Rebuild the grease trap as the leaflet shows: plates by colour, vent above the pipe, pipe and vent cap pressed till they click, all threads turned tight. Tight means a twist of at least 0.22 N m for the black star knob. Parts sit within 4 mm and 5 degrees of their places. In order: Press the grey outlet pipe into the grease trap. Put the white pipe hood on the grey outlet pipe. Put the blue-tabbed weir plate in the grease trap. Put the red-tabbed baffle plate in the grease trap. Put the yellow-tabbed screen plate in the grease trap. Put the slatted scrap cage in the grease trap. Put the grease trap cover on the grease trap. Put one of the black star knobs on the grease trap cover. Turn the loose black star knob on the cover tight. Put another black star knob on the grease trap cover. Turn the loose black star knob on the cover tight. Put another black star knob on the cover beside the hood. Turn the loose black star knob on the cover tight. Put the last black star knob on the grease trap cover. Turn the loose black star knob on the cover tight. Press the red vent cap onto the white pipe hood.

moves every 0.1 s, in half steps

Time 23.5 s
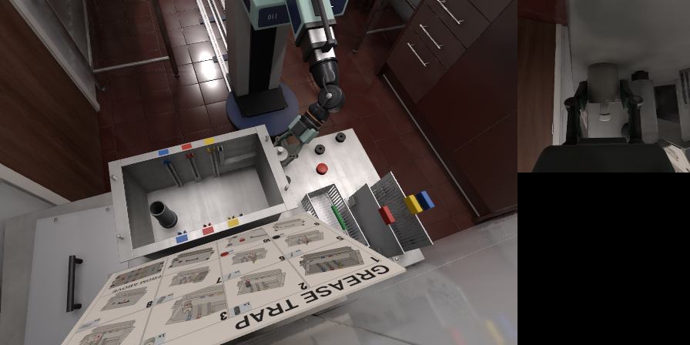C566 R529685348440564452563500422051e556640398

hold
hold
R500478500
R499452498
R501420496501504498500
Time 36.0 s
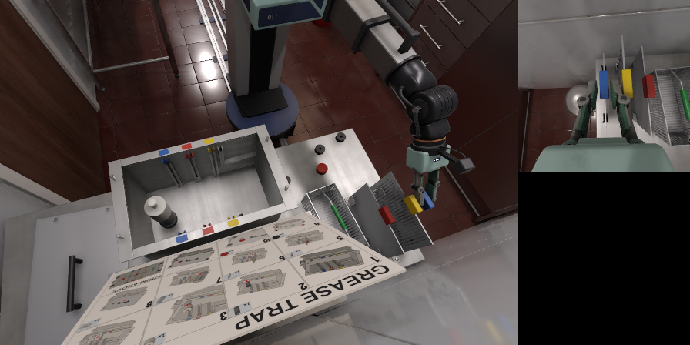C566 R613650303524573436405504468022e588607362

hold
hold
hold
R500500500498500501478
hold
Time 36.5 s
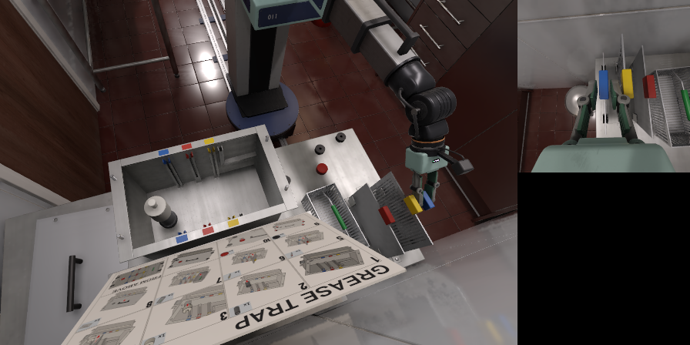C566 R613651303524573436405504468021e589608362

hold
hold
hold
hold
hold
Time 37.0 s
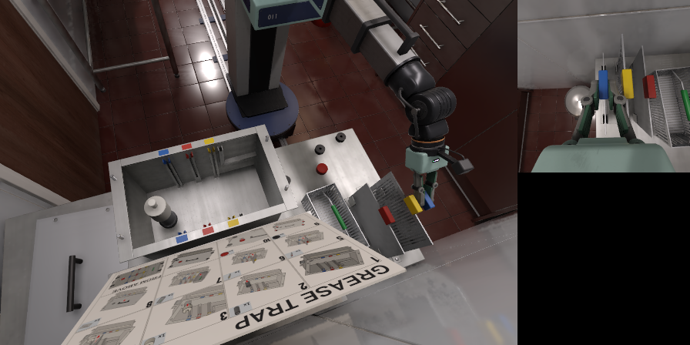C566 R613651303524573436405503468013e589608362

hold
R500478500
R500454500
R500426500
R501412502
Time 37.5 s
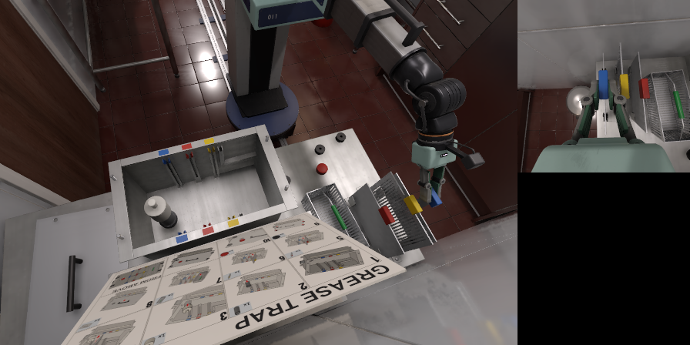C566 R613643303524573436405503468013e589603362

R501406502
R499404502
R493400506500502500500
R487396514
R479386522500506500500
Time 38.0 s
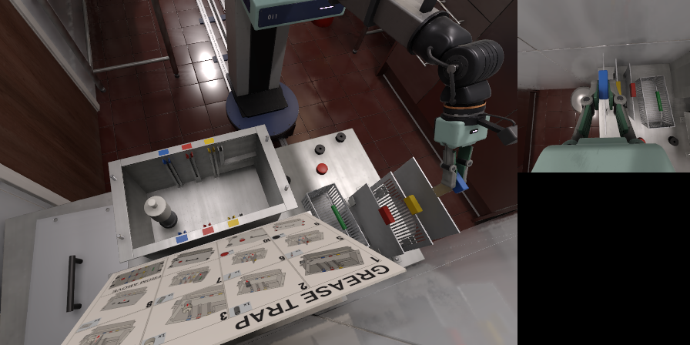C566 R612621304523574436405503469013e588585363

R473378529498506501500
R469374532498508501500
R468372532498506501500
R466372533500508500500
R461374532500508500500
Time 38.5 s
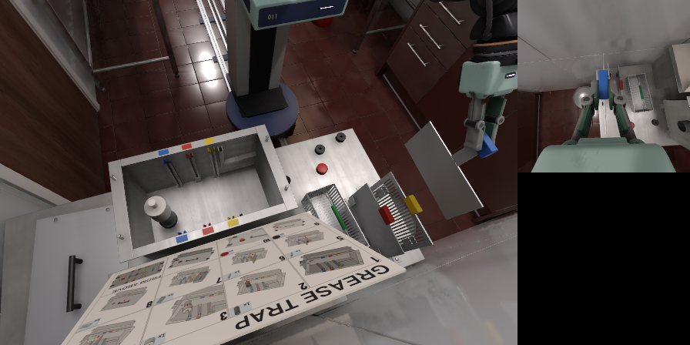C566 R605593311519574435403503474013e584562369

R450378531498508501500
R435388527498508501500
R412404521498508501500
R396424513
R381452505498506501500
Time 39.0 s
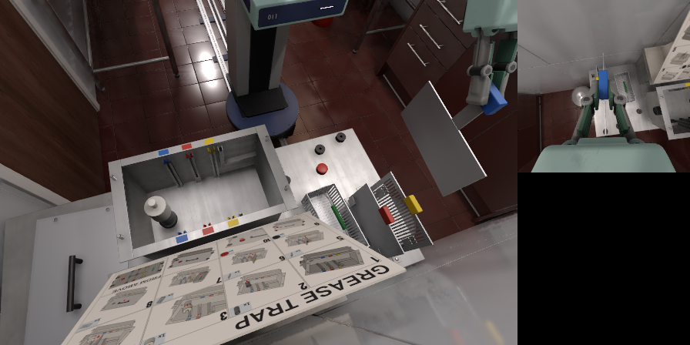C566 R590573316516573434402502479013e573542374

R370476497498506501500
R366502490
R367516486500504500500
R368528483
R370532481501504502500
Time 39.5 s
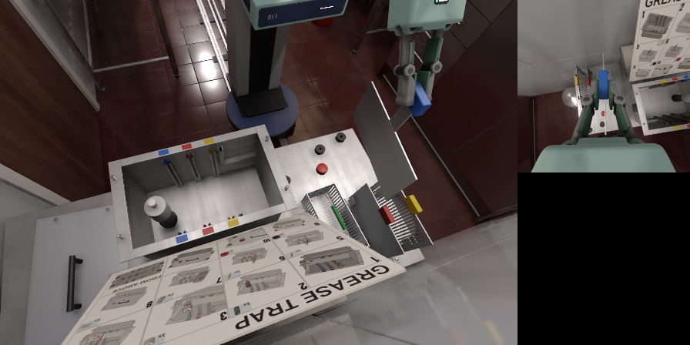C566 R559573313514573433402503482013e549542374

R368536481
R370536481499504502500
R370536483
R370534483
R368534483
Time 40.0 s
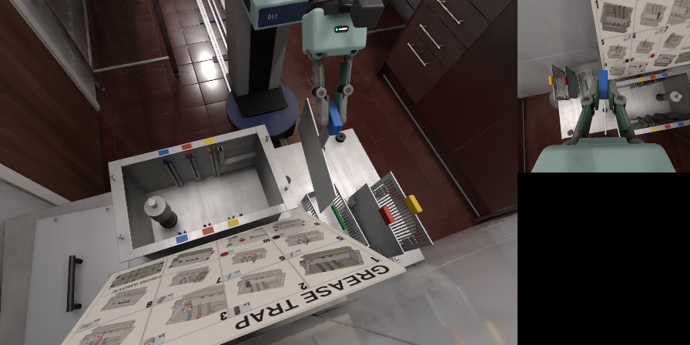C566 R530581309512573433401502484013e526549371

R368534481
R368532483501500502500
R369530485501498502500
R368528488501496502500
R366526488501494502500
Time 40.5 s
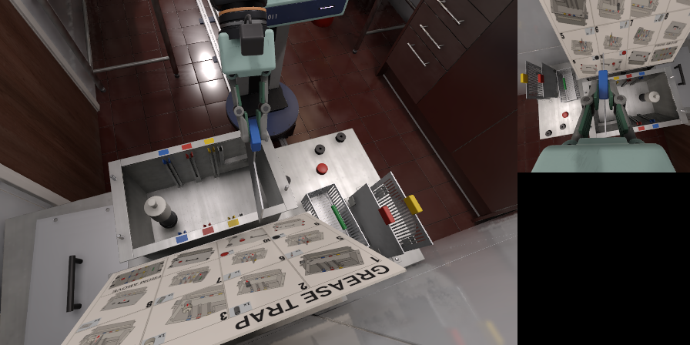C566 R504588306513573433402501482013e502555367

R366526490501490502500
R366522490500488500500
R367520492498488501500
R369520491499488502500
R378524495501488502500
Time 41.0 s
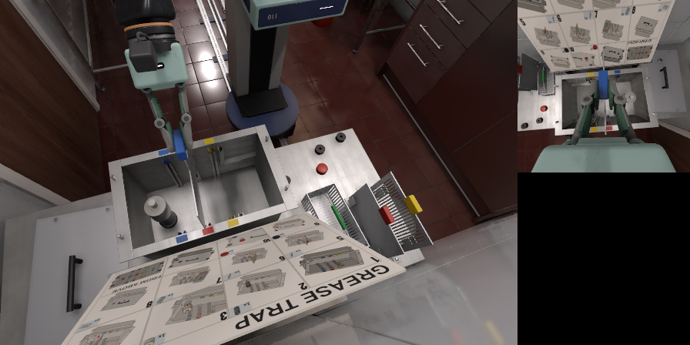C566 R472593303519573434404500473013e474559363

R393530495501488502500
R426536496
R460540499
R484532501
R494518500
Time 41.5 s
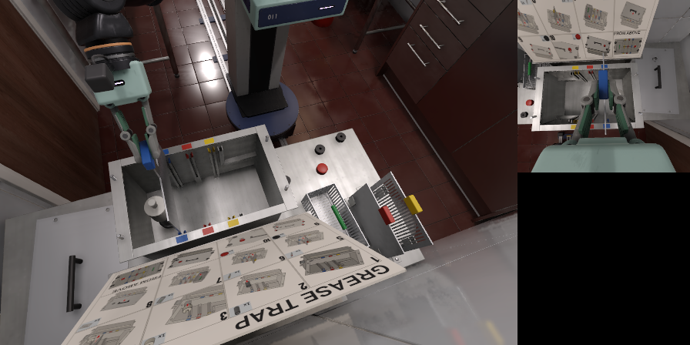C566 R460601302521573435405500469013e459565361

R498506501
R500502500
R500500500500498500500
hold
hold
